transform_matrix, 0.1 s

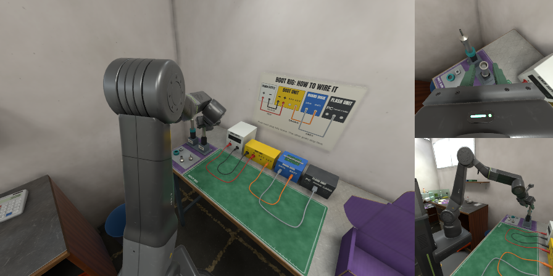R 492 -465 176, 68 -24 -69, -33 -94 0, 40. Base. Head -36 34. Camera -97 -55 587, 67 -49 -56, -59 -81 0
matrix: 0.648 -0.335 0.684 0.492 -0.232 -0.942 -0.241 -0.465 0.726 -0.002 -0.688 0.176; gripper: 0.040
base: 0.000 0.000 0.000
head: -0.633 0.596

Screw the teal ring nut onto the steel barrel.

matrix: 0.675 -0.289 0.679 0.476 -0.189 -0.957 -0.219 -0.450 0.713 0.020 -0.700 0.193; gripper: 0.055
